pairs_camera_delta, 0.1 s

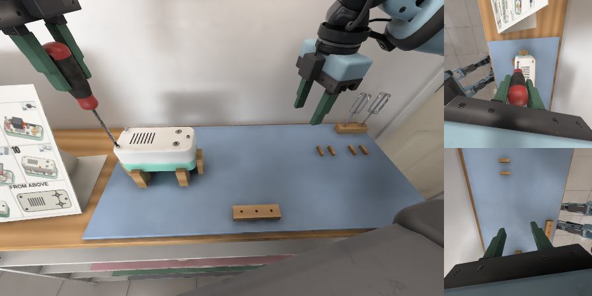R 185 -81 369, 0 67 74, 26 71 -65, 52. L -233 -111 264, 0 67 74, 25 -72 65, 31. Base. Head -15 48. Camera 429, 0 -67 -74

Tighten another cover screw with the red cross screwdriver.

R: position x=+0 y=+0 z=+0 rotation rx=+0.0 ry=-0.1 rz=+0.1 | L: position x=+1 y=+4 z=+5 rotation rx=+0.1 ry=+11.6 rz=+12.9 grip=-13
